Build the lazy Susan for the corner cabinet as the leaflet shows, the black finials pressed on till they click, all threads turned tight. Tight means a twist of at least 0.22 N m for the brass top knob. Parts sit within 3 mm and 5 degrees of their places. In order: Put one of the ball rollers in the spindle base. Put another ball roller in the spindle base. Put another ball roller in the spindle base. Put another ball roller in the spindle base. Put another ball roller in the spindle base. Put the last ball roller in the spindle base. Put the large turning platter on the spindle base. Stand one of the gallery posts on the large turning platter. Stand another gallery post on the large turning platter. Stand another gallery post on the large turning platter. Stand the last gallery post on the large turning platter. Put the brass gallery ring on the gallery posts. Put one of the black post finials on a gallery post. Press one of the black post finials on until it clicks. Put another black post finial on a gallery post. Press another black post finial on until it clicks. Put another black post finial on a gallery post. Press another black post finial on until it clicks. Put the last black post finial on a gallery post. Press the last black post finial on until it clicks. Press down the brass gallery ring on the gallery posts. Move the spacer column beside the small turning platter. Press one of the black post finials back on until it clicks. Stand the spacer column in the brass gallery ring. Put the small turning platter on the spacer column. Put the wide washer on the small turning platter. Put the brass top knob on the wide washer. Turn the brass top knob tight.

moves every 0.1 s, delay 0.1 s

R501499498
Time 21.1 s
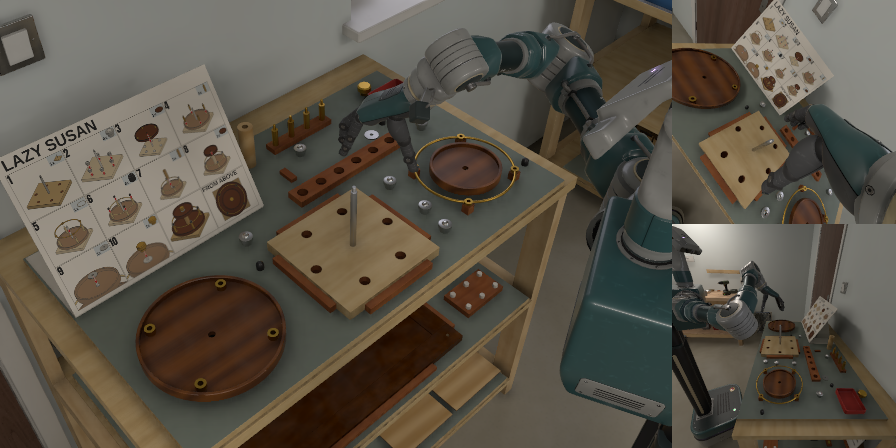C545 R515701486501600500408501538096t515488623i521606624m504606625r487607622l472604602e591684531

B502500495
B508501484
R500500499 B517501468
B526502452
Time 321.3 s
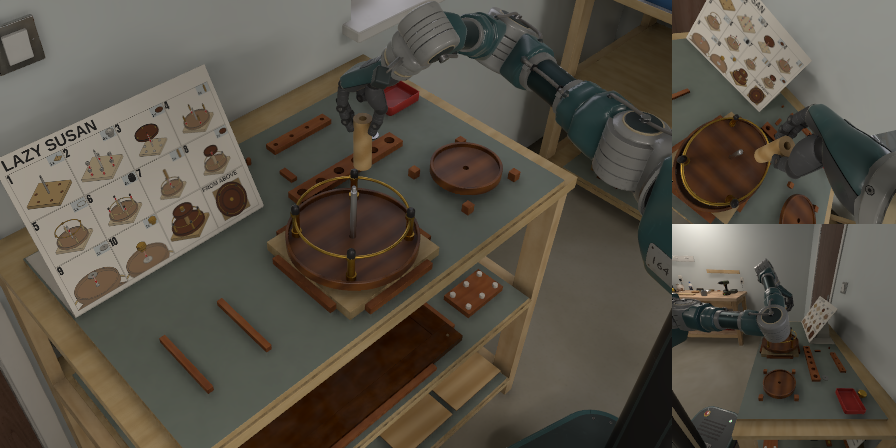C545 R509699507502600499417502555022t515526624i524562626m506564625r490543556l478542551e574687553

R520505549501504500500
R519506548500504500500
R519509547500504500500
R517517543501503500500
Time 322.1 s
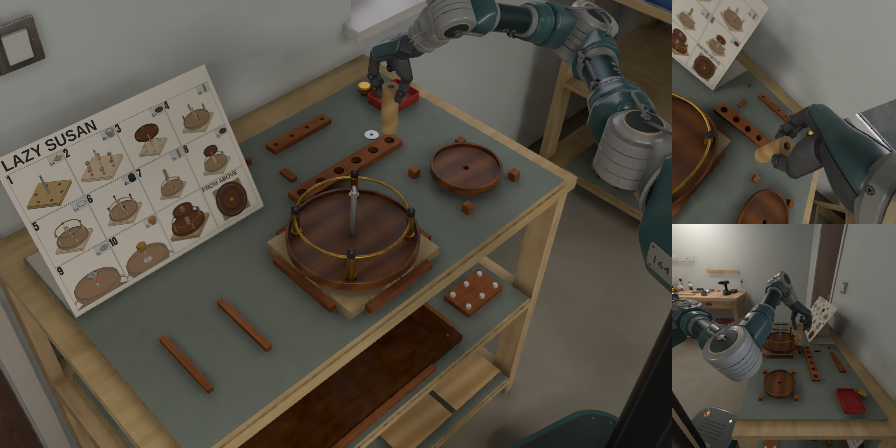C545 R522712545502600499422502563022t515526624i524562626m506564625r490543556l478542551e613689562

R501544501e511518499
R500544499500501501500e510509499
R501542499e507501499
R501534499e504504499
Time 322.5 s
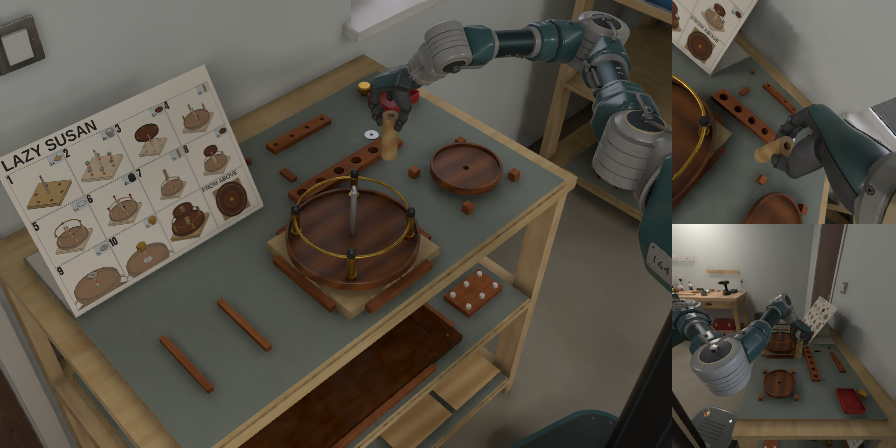C545 R523729546501600499422502563022t516526624i523562626m506564625r490543556l478542551e619694561

R501525500t501522493m500491496
R500513499
R500504499t500515496i499490496m500494497
R500500499m500494498
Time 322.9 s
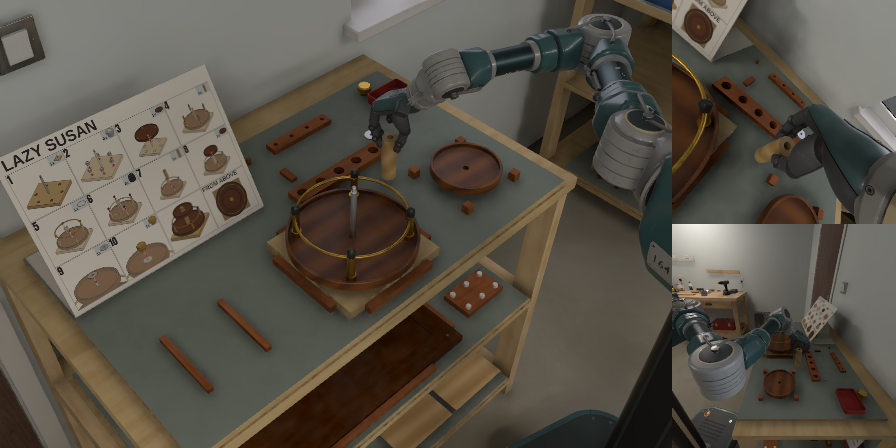C545 R523742547501600499423501563022t516526624i523562626m506564625r490543556l478542551e620695561

hold
Rt502516496i498491497
hold
hold
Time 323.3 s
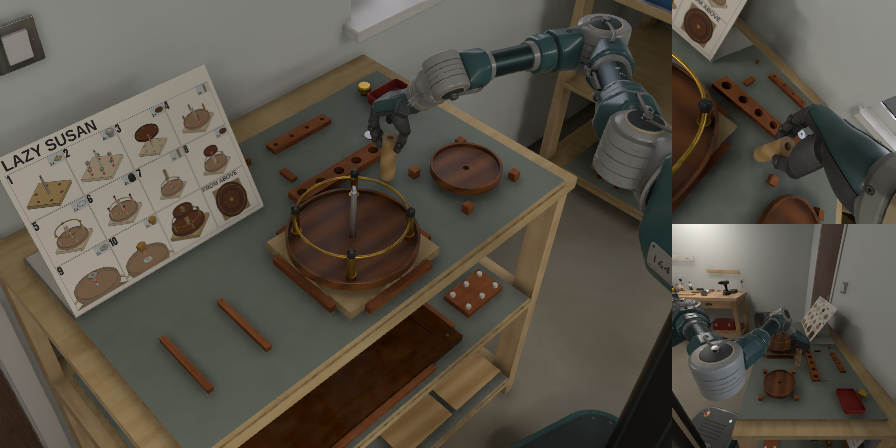C545 R523743547501600499423501563022t514526624i524561625m506565625r490543556l478542551e620695561

hold
hold
R499500498
R498500498
hold
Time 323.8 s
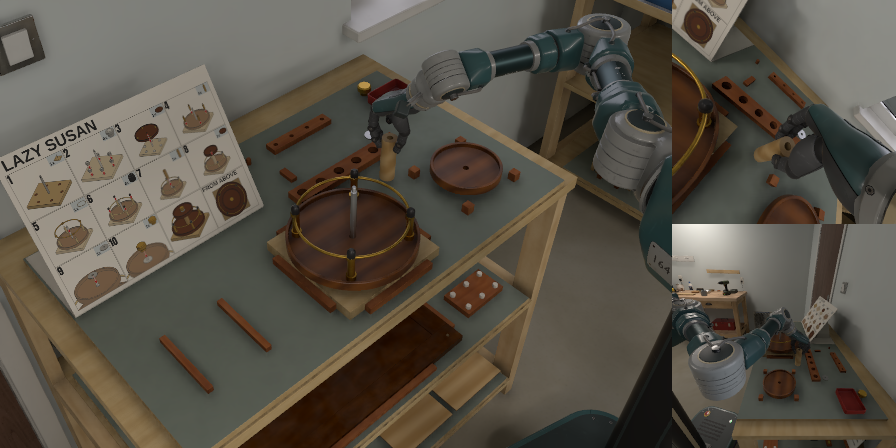C545 R523743546501600499423501563022t515526624i524561625m506565625r490543556l478542551e620695561

hold
hold
R500503498501500499500
R500507497502500498500
R499508497
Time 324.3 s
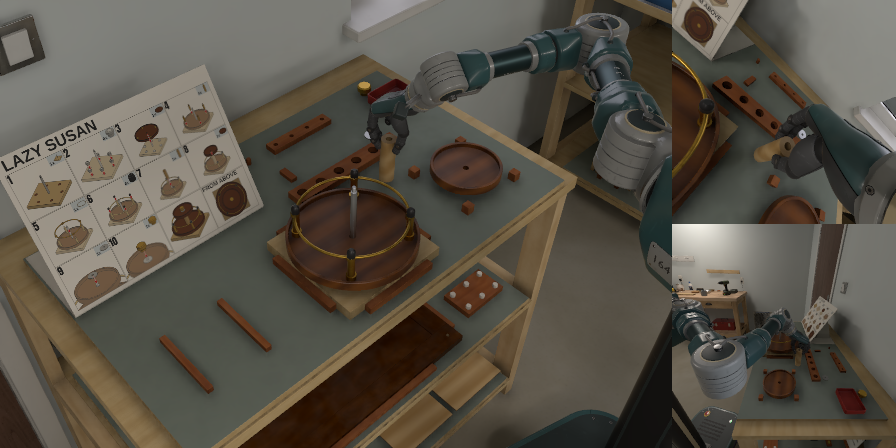C545 R522744546502600500423501563022t515526624i524561625m506565625r490543556l478542551e619695561

R499506497501500499500
R500504498
hold
hold
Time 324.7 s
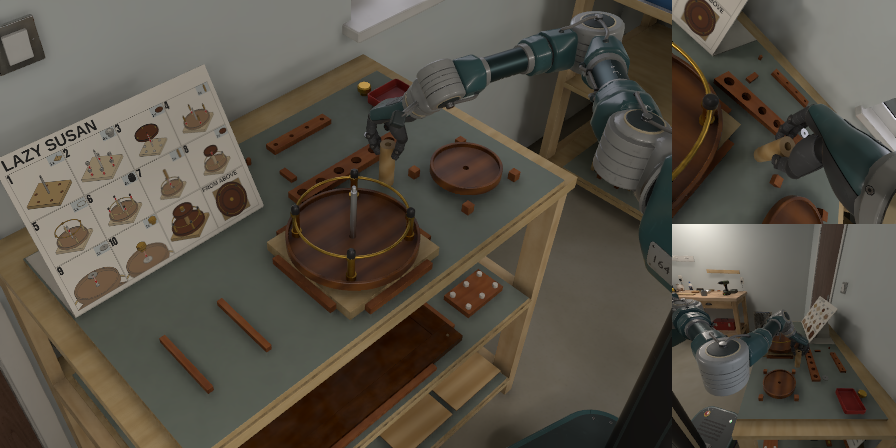C545 R522746546503600501423502563022t515526624i524561625m506565625r490543556l478542551e617694561

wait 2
Rt502508499i499495499m500496499
Rt500501500i500499500m500499500
Rt500499500i500501500m500501500
Rt500499500i500502500m500502500
Rt500498500i500503500m500503500
Rt500498500i500503500m500503500
Rt500492500i500511500m500508500r500499504l500499503
Ri500512500m500510500r500499503
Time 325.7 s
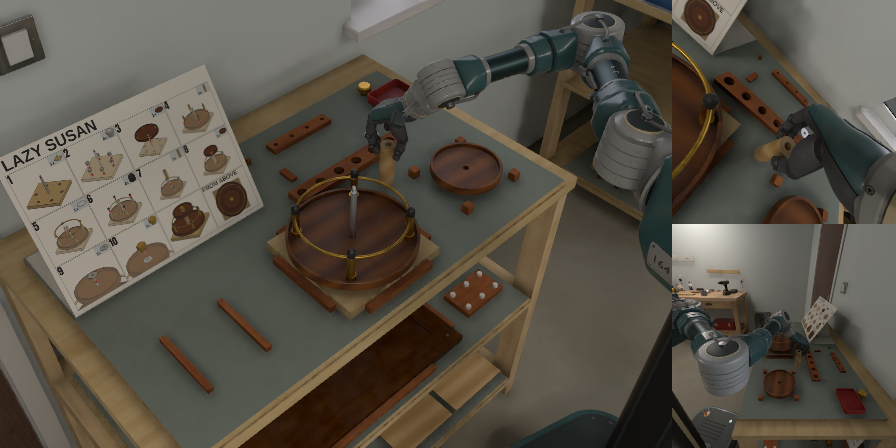C545 R522746546503600501423502564028t515523625i524565625m506568626r490543556l478542551e617694561

Rt500495500m500508500r500498507l501498506
Rr500499504l500499503
Ri499502500l500500503
Rr500500502l500500502
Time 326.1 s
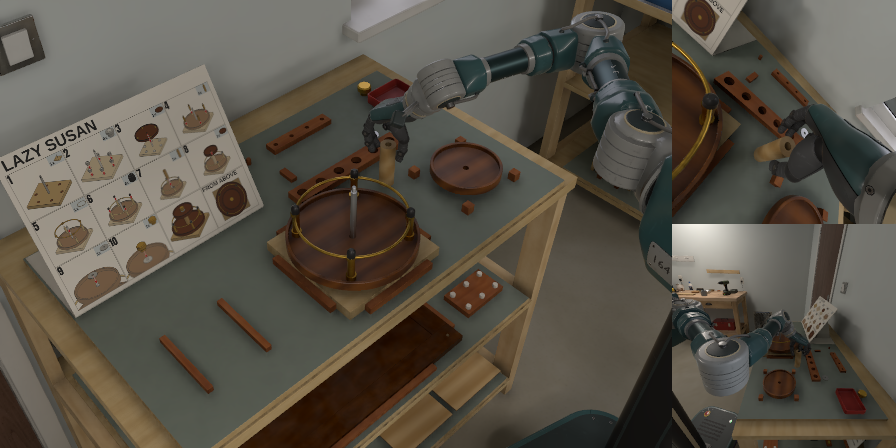C545 R522746546503600501423502564046t515516625i524576625m506577626r490541562l478540556e618694561

R500493499r500500502
R500481499r500500502e499501500
R500468499r500500502l500500501e498502500
R500459499e498500501
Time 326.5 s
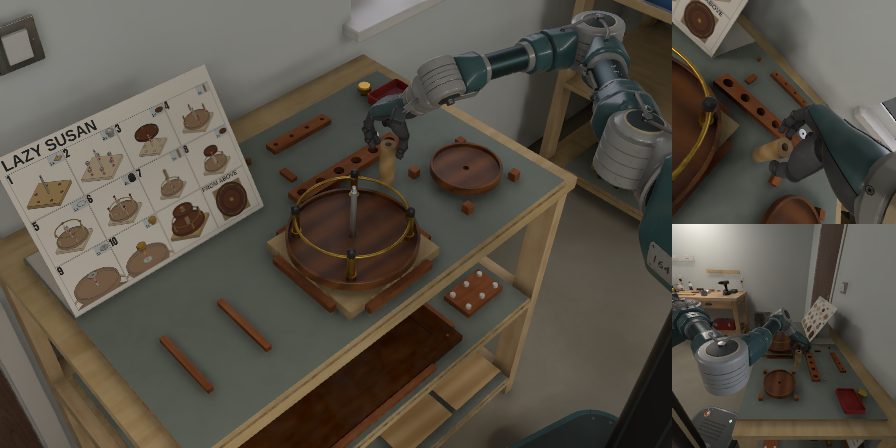C545 R522743546503600501423502564046t515516625i523577625m506578626r490541564l478540558e617694561

R500459498e495498501
R500467498e494498501
R500479499l501499501e497499501
hold
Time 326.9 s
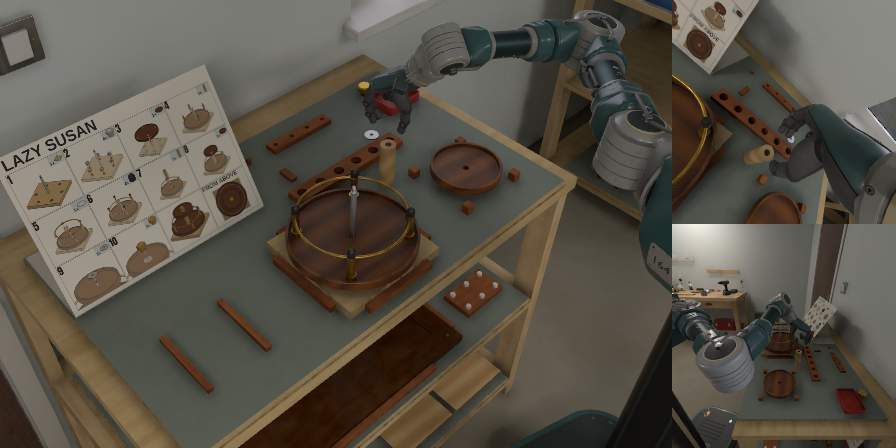C545 R522727546503600501423501563046t515516625i523577625m506578626r490541565l478540559e616693562

hold
Rr500500501
hold
B501503500
B503512500
